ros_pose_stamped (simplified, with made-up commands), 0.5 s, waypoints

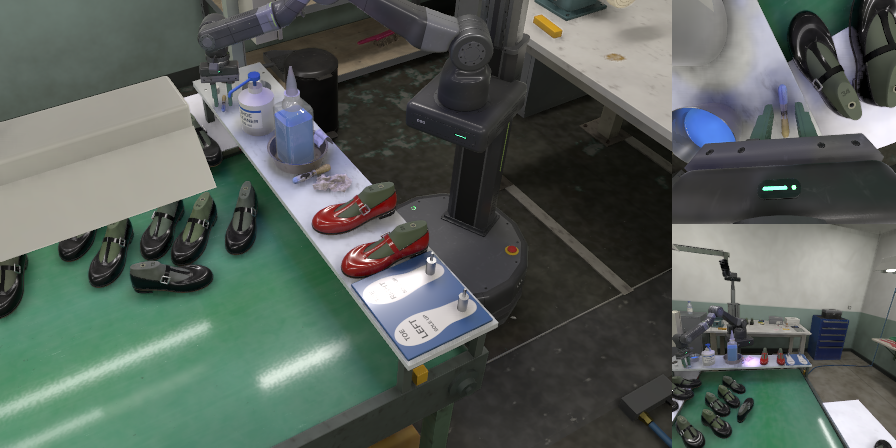R 430 -608 15, 11 9 -99, 65 -76 0, 30. Base. Camera 1737 716 1243, -59 -42 -69, -57 82 -1
pose: {position: {x: 0.4295, y: -0.6077, z: 0.0149}, orientation: {x: -0.936, y: -0.344, z: -0.067, w: 0.025}}
gripper: {position: 0.0304}
base: {forward: 0.0000, left: 0.0000, turn_left: 0.000}

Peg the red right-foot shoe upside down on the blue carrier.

pose: {position: {x: 0.4262, y: -0.6099, z: 0.0449}, orientation: {x: -0.937, y: -0.341, z: -0.069, w: 0.025}}
base: {forward: -0.0004, left: -0.0005, turn_left: 0.000}
